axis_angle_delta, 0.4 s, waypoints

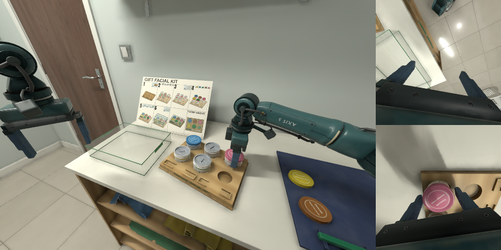R 497 -173 49, 1 0 -100, -94 34 -1, 78. L 399 350 175, 0 0 -100, -50 87 0, 110. Base. Camera 120 1 398, 87 1 -49, 1 -100 0

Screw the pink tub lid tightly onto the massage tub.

right position: 0.1 0.0 1.0; rotation: 0.00 0.00 1.00 32.7
left position: 0.0 -0.1 0.0
base: 0.0 0.0 0.0
